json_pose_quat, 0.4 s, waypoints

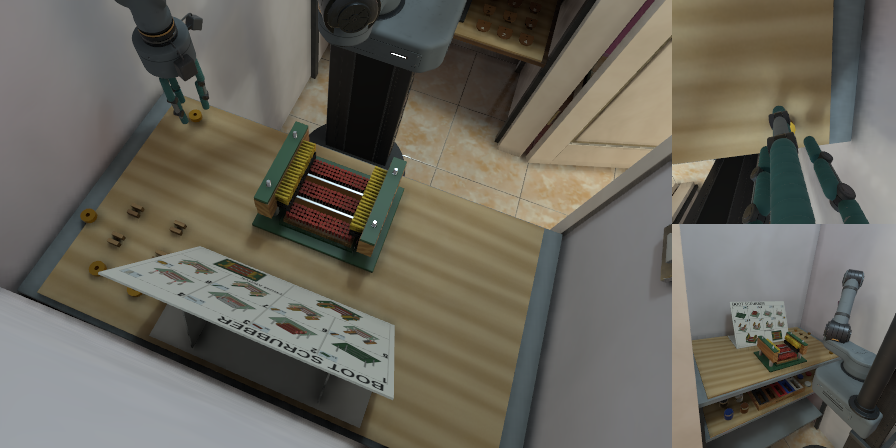R 408 -288 64, -1 1 -100, 60 -80 -1, 51. Base. Camera 887 208 838, -40 -11 -91, -37 93 5
{"arm": {"position": [0.408, -0.288, 0.064], "rotation": [0.005, -0.949, -0.314, 0.004], "gripper": 0.051}, "base": [0.000, 0.000, 0.000]}

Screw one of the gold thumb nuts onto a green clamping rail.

{"arm": {"position": [0.398, -0.289, 0.054], "rotation": [0.001, -0.941, -0.339, 0.002]}}
